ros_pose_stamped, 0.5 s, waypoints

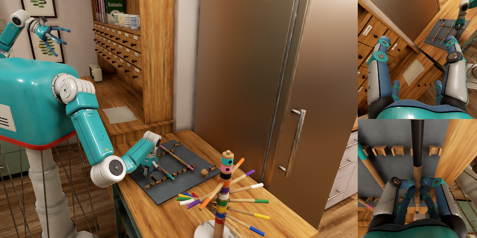R 238 -426 883, 12 22 -97, -29 94 18, 13, tips 0 -13 122, 14 0 122, 0 13 123, -13 0 123. L 360 146 1455, 43 -72 -55, -80 -59 14, 126, tips 0 73 123, 73 0 123, 0 -73 123, -73 0 123. Base. Camera -629 -966 1628, 84 36 -41, 40 -91 2
right_pose: {position: {x: 0.2379, y: -0.4258, z: 0.8828}, orientation: {x: -0.142, y: 0.982, z: 0.103, w: 0.078}}
right_gripper: {position: 0.0132}
right_thumb: {thumb_x: 0.0000, thumb_y: -0.0134, thumb_z: 0.1217}
right_index: {index_x: 0.0136, index_y: 0.0000, index_z: 0.1222}
right_middle: {middle_x: 0.0000, middle_y: 0.0132, middle_z: 0.1227}
right_ring: {ring_x: -0.0128, ring_y: 0.0000, ring_z: 0.1229}
left_pose: {position: {x: 0.3600, y: 0.1457, z: 1.4549}, orientation: {x: 0.800, y: -0.366, z: 0.393, w: 0.268}}
left_gripper: {position: 0.1261}
left_thumb: {thumb_x: 0.0000, thumb_y: 0.0727, thumb_z: 0.1231}
left_index: {index_x: 0.0728, index_y: 0.0000, index_z: 0.1231}
left_middle: {middle_x: 0.0000, middle_y: -0.0728, middle_z: 0.1231}
left_ring: {ring_x: -0.0728, ring_y: 0.0000, ring_z: 0.1231}
base: {forward: 0.0000, left: 0.0000, turn_left: 0.000}

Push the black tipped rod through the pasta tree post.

right_pose: {position: {x: 0.1808, y: -0.4770, z: 1.0508}, orientation: {x: -0.092, y: 0.987, z: 0.077, w: 0.105}}
right_gripper: {position: 0.0000}
right_thumb: {thumb_x: 0.0000, thumb_y: 0.0002, thumb_z: 0.1137}
right_index: {index_x: -0.0093, index_y: 0.0000, index_z: 0.1082}
right_middle: {middle_x: 0.0000, middle_y: -0.0105, middle_z: 0.1069}
right_ring: {ring_x: 0.0112, ring_y: 0.0000, ring_z: 0.1069}
left_pose: {position: {x: 0.3596, y: 0.1457, z: 1.4550}, orientation: {x: 0.800, y: -0.366, z: 0.394, w: 0.268}}
base: {forward: 0.0003, left: 0.0000, turn_left: 0.000}
